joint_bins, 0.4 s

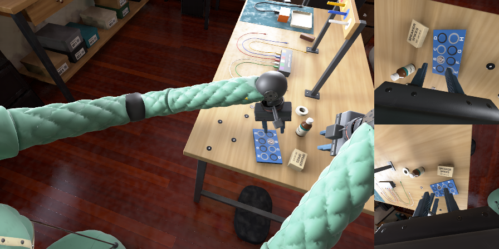R joints 65 3 -25 68 45 -105 -109, 1010 0 196, 18 38 -91, -57 -71 -41, 34. L joints 58 22 -39 81 -129 96 -91, 976 137 86, 28 -21 -94, -75 56 -35, 44. Torso joints 542. Camera 519 -155 714, 22 55 -81, 93 -36 1

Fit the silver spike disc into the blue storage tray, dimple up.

128 128 128 128 128 128 128 79 122 134 136 145 130 119 131 101 128
